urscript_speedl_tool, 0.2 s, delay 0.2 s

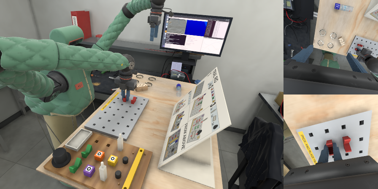R -62 473 730, 0 100 0, 95 0 -32, 15. L 87 180 986, 0 100 0, -27 0 -96, 110. Base. Camera 1581, 3 52 85, 100 -6 0

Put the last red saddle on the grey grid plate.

speedl(in_tool([0.001, 0.003, 0.001, 0.00, 0.00, 0.00]), a=5) # right
rq_move(194) # right
speedl(in_tool([0.000, 0.000, 0.000, 0.00, 0.00, 0.00]), a=5) # left
rq_move(0) # left
set_base([0.000, 0.000, 0.00])
